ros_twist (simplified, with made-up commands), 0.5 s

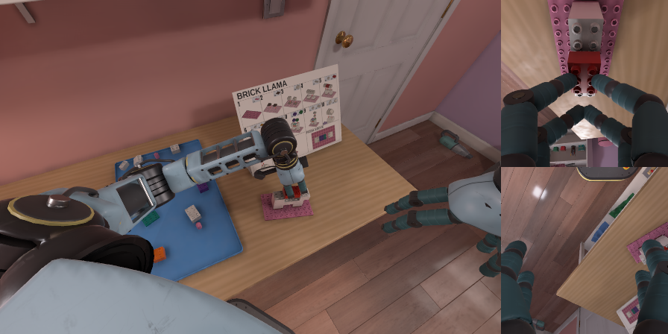R 361 -160 320, 0 0 -100, 0 100 0, 112, tips 19 -66 131, 19 66 131, -19 66 131, -19 -66 131. L 484 82 112, 20 -27 -94, 81 58 0, 13, tips 18 14 130, 19 -15 131, -19 -5 127, -19 5 127. Base. Camera 120 36 643, 54 30 -79, 48 -88 0

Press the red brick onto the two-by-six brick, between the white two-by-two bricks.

right_twist: {linear: {x: 0.000, y: 0.000, z: 0.000}, angular: {x: 0.00, y: 0.00, z: 0.00}}
right_gripper: {position: 0.112}
right_thumb: {thumb_x: 0.000, thumb_y: 0.000, thumb_z: 0.000}
right_index: {index_x: 0.000, index_y: 0.000, index_z: 0.000}
right_middle: {middle_x: 0.000, middle_y: 0.000, middle_z: 0.000}
right_ring: {ring_x: 0.000, ring_y: 0.000, ring_z: 0.000}
left_twist: {linear: {x: 0.002, y: -0.002, z: -0.005}, angular: {x: -0.07, y: -0.03, z: 0.00}}
left_gripper: {position: 0.000}
left_thumb: {thumb_x: 0.000, thumb_y: 0.006, thumb_z: 0.004}
left_index: {index_x: 0.000, index_y: -0.008, index_z: 0.006}
left_middle: {middle_x: 0.000, middle_y: -0.008, middle_z: 0.006}
left_ring: {ring_x: 0.000, ring_y: 0.008, ring_z: 0.006}
cmd_vel: {linear: {x: 0.000, y: 0.000}, angular: {z: 0.000}}
